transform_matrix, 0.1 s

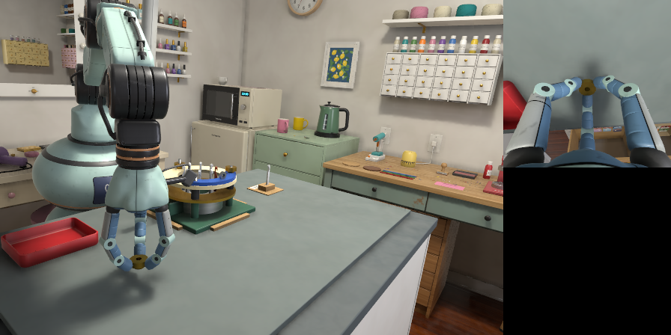R 608 -270 52, 0 0 -100, 80 -60 0, 22, tips 0 -18 147, 17 10 147, -16 10 148. Base. Camera 1036 -553 334, -59 76 -25, 78 63 7
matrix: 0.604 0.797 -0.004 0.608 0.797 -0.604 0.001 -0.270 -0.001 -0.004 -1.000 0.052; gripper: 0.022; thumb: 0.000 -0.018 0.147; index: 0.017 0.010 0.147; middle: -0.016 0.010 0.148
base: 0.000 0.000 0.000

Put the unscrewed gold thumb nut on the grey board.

matrix: 0.678 0.735 0.004 0.611 0.735 -0.678 0.000 -0.277 0.003 0.003 -1.000 0.036; gripper: 0.007; thumb: 0.000 -0.009 0.143; index: 0.003 0.002 0.141; middle: -0.004 0.003 0.142
